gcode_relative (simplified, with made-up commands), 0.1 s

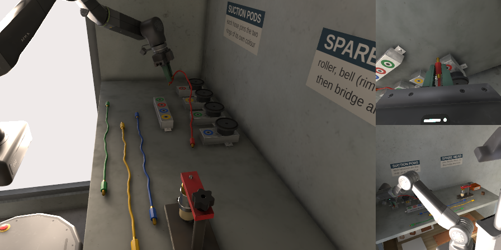R 719 298 78, 32 -20 -93, 53 85 0, 14. Base. Camera 497 -794 483, 24 83 -50, 97 -25 6

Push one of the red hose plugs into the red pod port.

G91 G1 X5.8 Y-0.5 Z1.5 A-1.5 B-2.6 C2.4 S0.3
